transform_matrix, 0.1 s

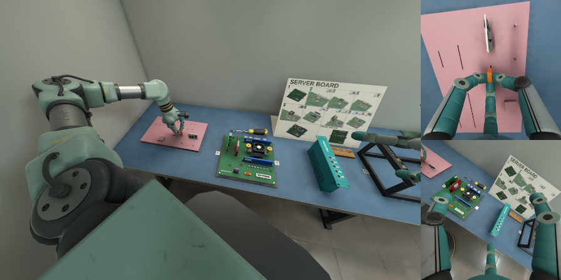R 456 -130 372, 60 53 -60, 60 -79 -11, 142, tips 0 -82 147, 71 41 147, -71 41 147. L 400 505 50, 11 -15 -98, -64 -77 5, 1, tips 0 9 145, 7 -8 146, -4 -3 144. Base. Head 38 48. Camera 87 50 576, 52 41 -75, 61 -79 0
right matrix: 0.533 0.602 0.595 0.456 0.296 -0.791 0.535 -0.130 0.793 -0.108 -0.600 0.372; gripper: 0.142; thumb: 0.000 -0.082 0.147; index: 0.071 0.041 0.147; middle: -0.071 0.041 0.147
left matrix: 0.760 -0.641 0.105 0.400 -0.625 -0.766 -0.153 0.505 0.179 0.050 -0.983 0.050; gripper: 0.001; thumb: 0.000 0.009 0.145; index: 0.007 -0.008 0.146; middle: -0.004 -0.003 0.144
base: 0.000 0.000 0.000
head: 0.659 0.841

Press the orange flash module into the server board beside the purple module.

right matrix: 0.532 0.602 0.596 0.456 0.295 -0.791 0.536 -0.130 0.794 -0.109 -0.598 0.372
left matrix: 0.760 -0.641 0.106 0.400 -0.624 -0.766 -0.153 0.504 0.179 0.050 -0.983 0.050; gripper: 0.000; thumb: 0.000 -0.003 0.138; index: -0.004 0.003 0.138; middle: 0.007 0.002 0.138
